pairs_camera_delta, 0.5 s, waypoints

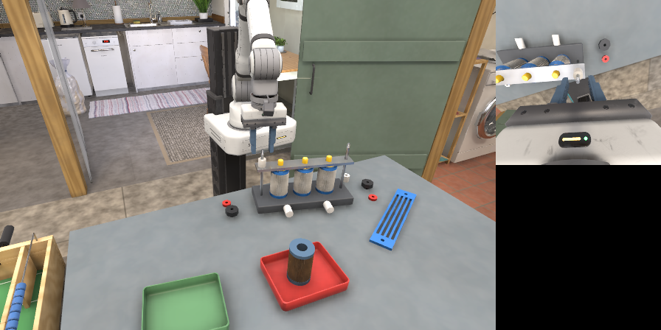R 39 -46 853, -1 86 51, -99 8 -14, 38. Camera 583, 0 -86 -51

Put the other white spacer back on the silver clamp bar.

position x=+63 y=-30 z=+14 rotation rx=-0.1 ry=+4.6 rz=+2.8 grip=+1
